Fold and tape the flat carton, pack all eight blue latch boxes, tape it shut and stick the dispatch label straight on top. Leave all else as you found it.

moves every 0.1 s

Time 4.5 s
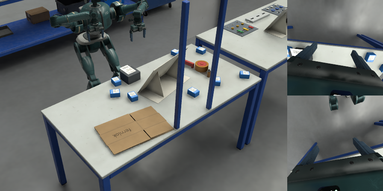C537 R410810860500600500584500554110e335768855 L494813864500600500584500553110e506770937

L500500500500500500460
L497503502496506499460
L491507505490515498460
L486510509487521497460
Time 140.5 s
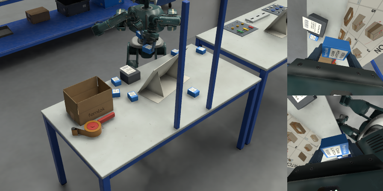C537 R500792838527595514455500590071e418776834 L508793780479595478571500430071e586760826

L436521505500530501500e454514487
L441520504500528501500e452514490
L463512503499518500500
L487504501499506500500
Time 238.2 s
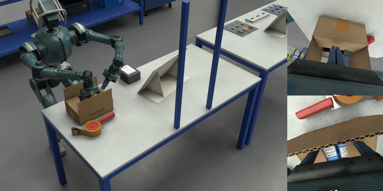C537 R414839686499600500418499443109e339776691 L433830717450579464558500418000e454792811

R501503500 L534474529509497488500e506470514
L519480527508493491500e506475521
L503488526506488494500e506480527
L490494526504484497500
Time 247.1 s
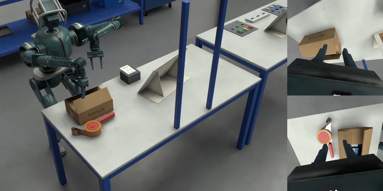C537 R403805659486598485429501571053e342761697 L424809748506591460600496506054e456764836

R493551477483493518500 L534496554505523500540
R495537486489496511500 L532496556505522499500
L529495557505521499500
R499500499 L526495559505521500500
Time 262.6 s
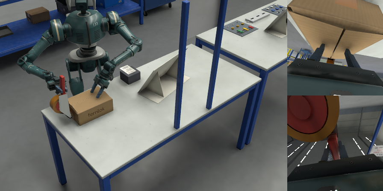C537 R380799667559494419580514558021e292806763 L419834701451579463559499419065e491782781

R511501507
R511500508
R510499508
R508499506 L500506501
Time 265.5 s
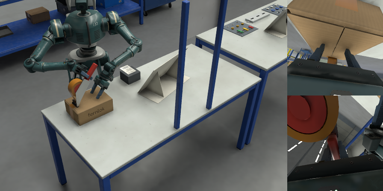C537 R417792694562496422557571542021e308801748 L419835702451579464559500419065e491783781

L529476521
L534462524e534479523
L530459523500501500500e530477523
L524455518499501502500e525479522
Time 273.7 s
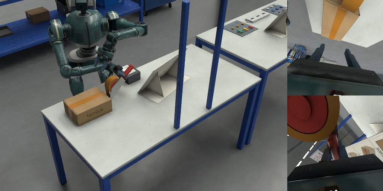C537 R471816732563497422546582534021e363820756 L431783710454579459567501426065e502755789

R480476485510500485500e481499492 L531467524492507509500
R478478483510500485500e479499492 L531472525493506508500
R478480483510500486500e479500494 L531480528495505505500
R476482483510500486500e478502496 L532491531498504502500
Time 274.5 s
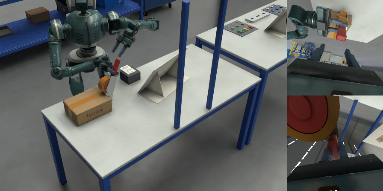C537 R456803722561494421571547552021e350821753 L457774734445572459559499419065e523761819

R515492511e518499503 L534522540507500492500
R517482513e522496500 L534522541507500492500
R514470511e522490497 L534521540507500492500
R508458506e519485492 L533521539506501492500
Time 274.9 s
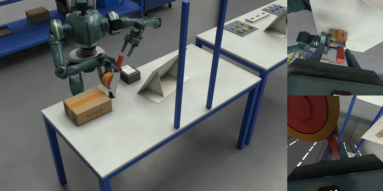C537 R463796726560495421572546552021e358819753 L473784753455583466559500419065e528763836

R502450502499499500500e515481489 L533521540506501492500
R499448499e513478487 L534522541507500492500
R498451499499500500500e513477489 L531519537506500492500
R499468500e509485493 L520512523504500495500
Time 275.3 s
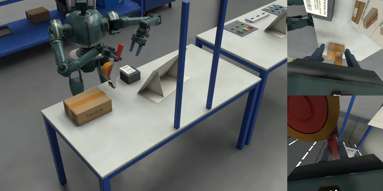C537 R463775726561495421572546552021e364811748 L487793769464590474559500419065e528766852

R500488500e503494497 L507504509
Re500499499
hold
hold
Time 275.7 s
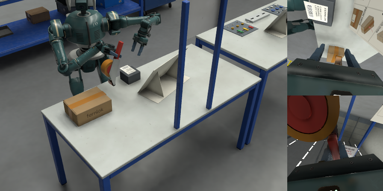C537 R463772726561494421572546552021e365809748 L489794771466591475559500419065e528766854

hold
hold
R500499501
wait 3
R496495496505493504500 L513509515502509496500
R492492491510485507500 L526518530505517491500
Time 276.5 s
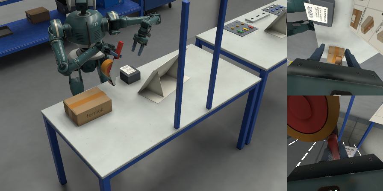C537 R462772726564498423569545556021e364809747 L491795773467592478555500416065e528766855

R489494488513480510500 L532521537506520489500
R487501488513478513500 L530519534505519490500
R486504487513477515500 L519513522503512494500
R484505487512477516500 L507505508502505498500
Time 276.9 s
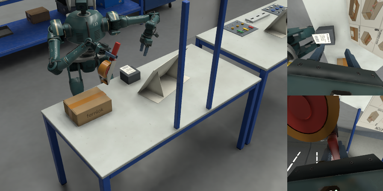C537 R457772721582524449539540583021e349799739 L503803787475596491533499405065e526767864

R483506487511477517500
R482506486509476519500
R482505486507476520500
R481505487505476521500
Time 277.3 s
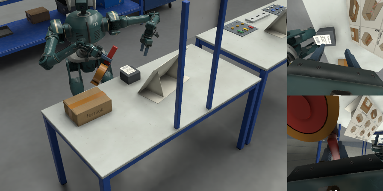C537 R450775715584552484498531595021e340786734 L503803787475597492531500405065e526767863

R480506487503476521500
R479506487500476521500
R479506486498475521500
R479505485496475521500
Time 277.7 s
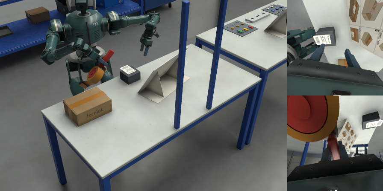C537 R441778710565575514457521588021e347774732 L503803787475597492531500405065e526767863

R478505485493476521500
R477505485490476520500
R475505485488476519500
R474504484487476518500
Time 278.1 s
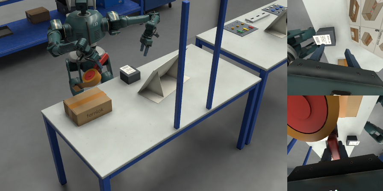C537 R432780703534591523424512564021e359761734 L503803787475597492531500405065e526767863

R475504482485476517500
R477504480483476516500
R480503475481476514500
R484502472481478512500
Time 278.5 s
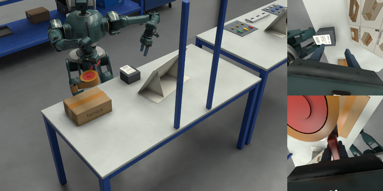C537 R422782695507599510405504531021e366754737 L503803787475597492531500405065e526767863

R491501480487486508500
hold
hold
R500499499
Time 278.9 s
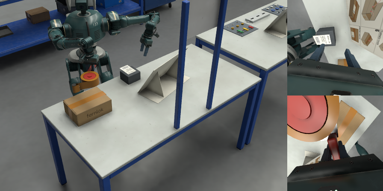C537 R420782691499600501402499519021e367752738 L503803787475597492531500405065e526767863

hold
hold
R501499499498500499500
hold
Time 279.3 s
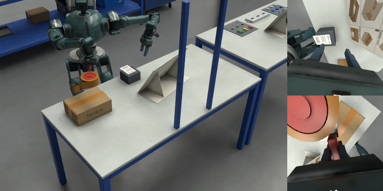C537 R420782690500600500402500519021e367752738 L503803787475597492531500405065e526767863

R500498499
hold
hold
hold
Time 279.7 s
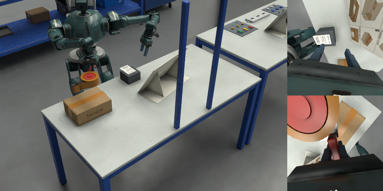C537 R419782690500600500402500519021e366752738 L503803787475597492531500405065e526767863

B500501503
B500505511
L500500501 B500512523
B499519535
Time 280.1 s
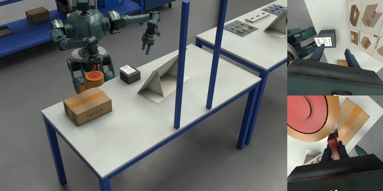C537 R429782692501600500401501514021e372752738 L508803793476597491536501407065e528767868

B498524545
B498528554
B497532561
B497534565
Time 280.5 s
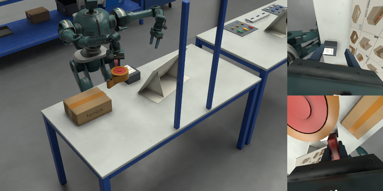C537 R464782706500600500400500498021e398752741 L525803818477597487551501414065e532767893

B497536567
B497535567
B497534565
B497531560
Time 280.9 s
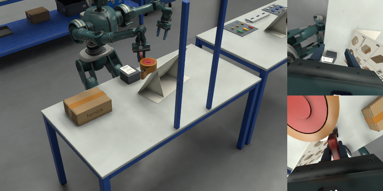C537 R503782729500600500402500478021e431752750 L541803851480597483566500425065e532767927

B498528553
B498523545
B499518534
B499512522
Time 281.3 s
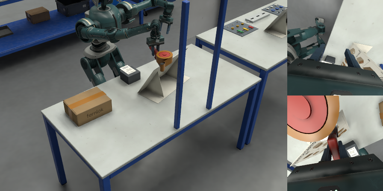C537 R524782747500600500406500466021e453752761 L547803873482596480575500434065e528767949

B500505511
B501503508
B504508517
B508515532
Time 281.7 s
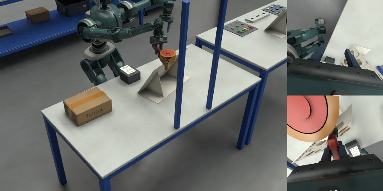C537 R530782752501600501407501463021e458752763 L548803879484597480578500437065e527767955

B511522546
B513528558
B515533566
B516536572
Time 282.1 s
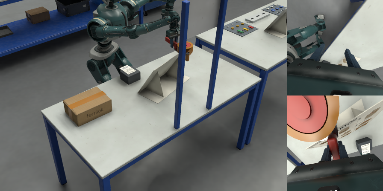C537 R561782779500600500415500447021e485752776 L556803906487597477588500452065e522767975

B516536573
B516535573
B515533569
R500498499499500499500 B513530562
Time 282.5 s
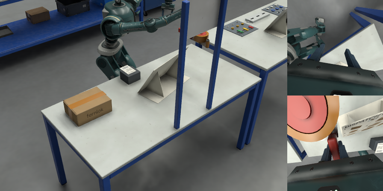C537 R590782817500600500428500430021e517752798 L559803941492596475596500471065e511767999

R500498499 B511525552
B509519541
B506512526
B503506512
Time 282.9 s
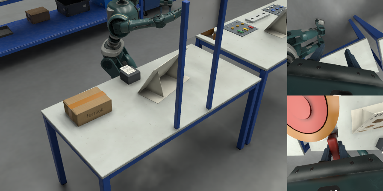C537 R601782839500600500437499423021e533752815 L557803958495596474598500482065e501767999

hold
hold
hold
hold
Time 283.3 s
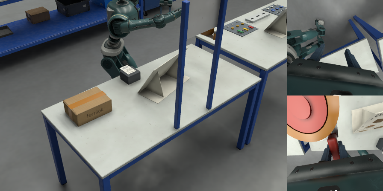C537 R601782838500600500436500423021e534752815 L557803958495597474598500482065e501767999

hold
hold
hold
R499522496
R498545493499501499500
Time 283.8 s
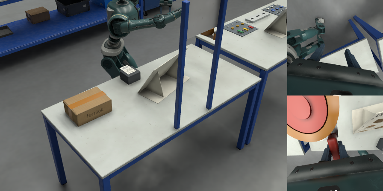C537 R601785838500600500436500423021e534755813 L556803958495597474598500482065e501767999

R497557490500502500500
R498554491
R497554491500501498500
R498554491499502498500e494529483
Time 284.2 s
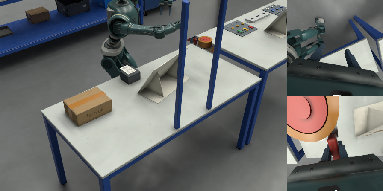C537 R600810834500600500435500424021e533770803 L557803958495597474598500482065e501767999

R498554491e495526488
R498554491e494527491
R497554490500501499500e494527492
R497550491500502499500e495523495
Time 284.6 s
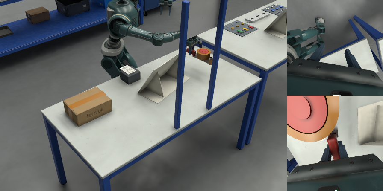C537 R599834830500600500434500425021e530782799 L557803958495597474598501482065e501767999

R499530494
R500510498
hold
hold
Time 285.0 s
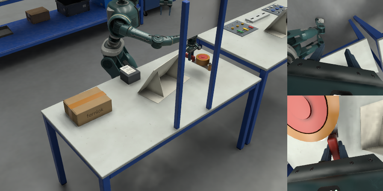C537 R598842829500600500433500426021e529786799 L557803958495597474598500482065e501767999

hold
hold
R500497500
L499500500
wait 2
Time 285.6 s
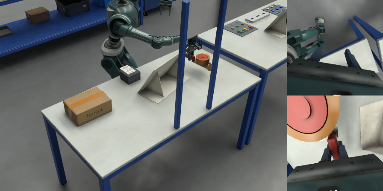C537 R598842829500600500433500426021e529786798 L556803958495597474598500482065e501767999

hold
R502517513
R504534524
R504539524
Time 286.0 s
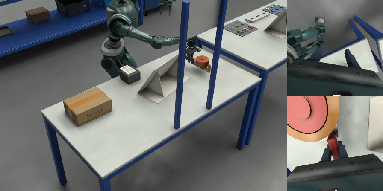C537 R599851835499600501433500426021e530789804 L556803958495597474598501482065e501767999

R504530516
R502523508499500498500
R501519502499500499533
R501510500
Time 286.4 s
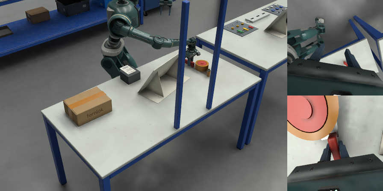C537 R600861838500600500433500426029e531793811 L556803958495597474598500482065e501767999

hold
R500501499500500500500
R500501499
hold
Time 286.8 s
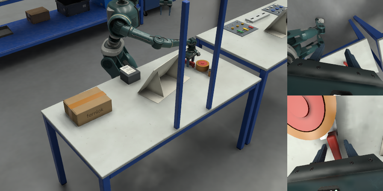C537 R600861838500600500433500426054e531794811 L556803958495597474598500482065e501767999

hold
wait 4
R499501499
hold
hold
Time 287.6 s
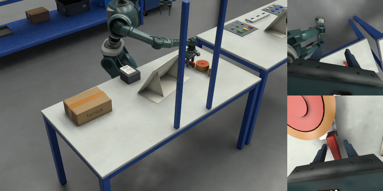C537 R600862838500600500433500426054e530794811 L556803958495597474598500482065e501767999

hold
R500481500 L520507485502497491475
R498462499500501500500 L540515470503493483500
R495452496501502500500 L547517462504492481500
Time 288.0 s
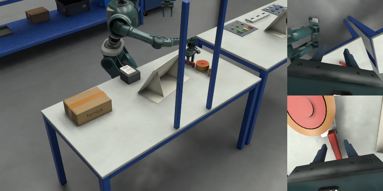C537 R600854838500600500432500426054e530791808 L564806952507597477598489486054e506767999

R489452492502504501475e497480472 L545516460504493481500
R483449488502507501500 L541514457503494481500
R478447485502509501500 L537513454503493481500
R473448482503510501500 L530512450503493482500
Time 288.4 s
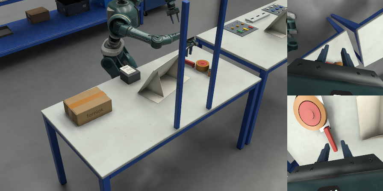C537 R593832833500600502426502433032e527783794 L582813934534592484593464495040e522770999

R471449479503511502500 L522512447503494483500e544506466
R467451476503513502500 L513512445503494483500e543508461
R464456475504514502500e476481463 L505511445503494483500e542510455
R460464472505515502500e469481460 L496512446503493482500e540514449
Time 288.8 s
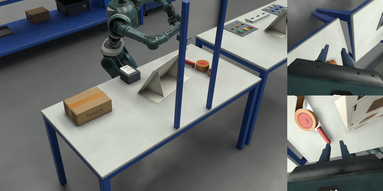C537 R579812823500600507415504447029e518776779 L588818911557582492582443500040e540773989

R456473469505516503500e464488461 L488512450504493481500e536516442
R453482467505518503500 L478512456504493481500
R452490466505519503500 L471513464504493480500
R460496471505516503500 L471510477503493482500
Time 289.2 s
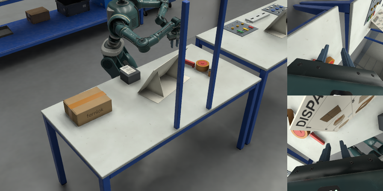C537 R560803810500599514404504471029e500774762 L579823893578563503563422504040e553781964

R470499479504511502500 L475508489502494486500
R476500483503509502500 L478508495502496489500e508495464
R476500483502510502500 L477509494502497490500e512457443
R468500476503513502500 L485504497502497491500e510448448
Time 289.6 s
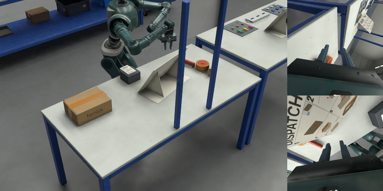C537 R548803802501598518401503487029e486774755 L568827889588547510547412506040e557778944

R457500468504516502500 Le502472472
R451499464505519502500
R450499465505519502500
R464500474504514501500
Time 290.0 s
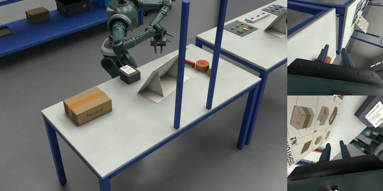C537 R528803788504597524401501513029e457769750 L567827889589543512543410506040e557771937

R485500489 L500500500
R498500498500501501500
hold
L500500500
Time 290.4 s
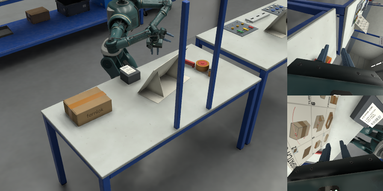C537 R524803785505597525402500518029e451768751 L567827889589544512543410506040e557771938

B496499494
B486496481
B473493464
B462491449
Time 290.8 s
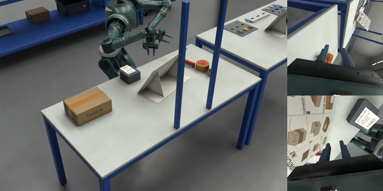C537 R514803781506597525403500523029e438768751 L562828883589544507544410504040e554771932

B454490439
B449489433
B449489431
B452489434
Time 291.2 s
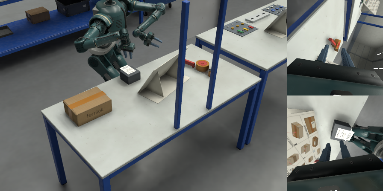C537 R470803772511597523409500542029e391768757 L538827863589544490543410495040e540771912

B458490443
B467492456
B479495472
B491498487
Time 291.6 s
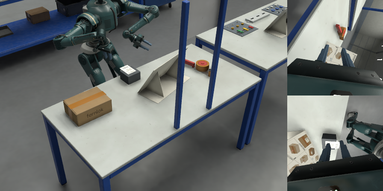C537 R439803771514597522416501554029e359768767 L518827852587543478542410489040e527771900

B494496489
B487490477
B475482460
B465476445
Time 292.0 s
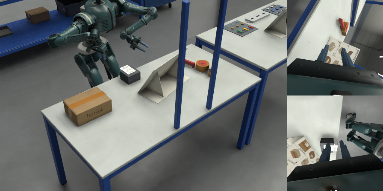C537 R425803770515597521419500559029e344768771 L509827844585544472542410486040e521771893

B459472435
B456470431
B456471432
B460473437
